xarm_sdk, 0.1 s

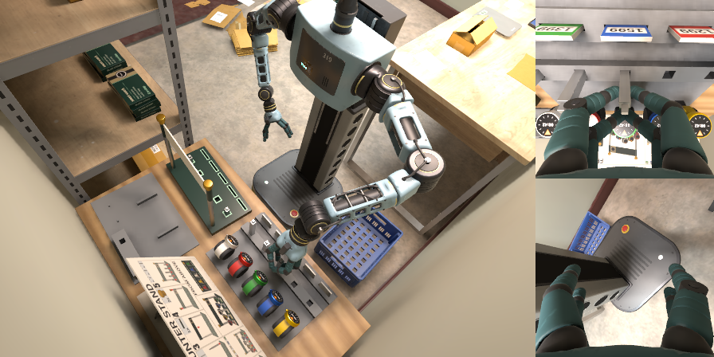R 63 -167 562, 6 61 -79, 63 -64 -45, 112, tips 19 -66 131, 19 66 131, -19 66 131, -19 -66 131. L 581 397 919, 42 1 -91, -2 100 0, 8, tips 19 12 130, 19 -12 129, -19 -5 128, -19 6 128. Base. Camera 860 562 1880, -39 -36 -85, -78 62 9
right.set_servo_cartesian([62.7, -167.3, 562.2, -150.5, -24.6, 31.1])
right.set_gripper_position(850)
right.move_thumb(18.6, -66.0, 131.1)
right.move_index(18.6, 65.9, 131.1)
right.move_middle(-18.6, 65.9, 131.1)
right.move_ring(-18.6, -65.9, 131.1)
left.set_servo_cartesian([581.0, 396.6, 918.8, 179.9, 24.9, -178.8])
left.set_gripper_position(62)
left.move_thumb(19.0, 12.1, 129.8)
left.move_index(18.6, -12.3, 129.5)
left.move_middle(-18.6, -5.0, 127.8)
left.move_ring(-18.6, 5.8, 127.7)
base.move(0.0, 0.0, 0.0)

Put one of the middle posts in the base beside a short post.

right.set_servo_cartesian([62.7, -167.3, 562.2, -150.6, -24.7, 31.2])
right.move_thumb(18.6, -65.8, 131.2)
right.move_index(18.6, 65.7, 131.2)
right.move_middle(-18.6, 65.7, 131.2)
right.move_ring(-18.6, -65.7, 131.2)
left.set_servo_cartesian([580.6, 396.5, 919.4, 179.9, 24.9, -178.8])
left.set_gripper_position(0)
left.move_thumb(19.0, -0.7, 123.7)
left.move_index(18.6, 8.1, 119.5)
left.move_middle(-18.6, 11.4, 118.9)
left.move_ring(-18.6, -10.5, 118.7)
base.move(0.2, 0.0, 0.0)
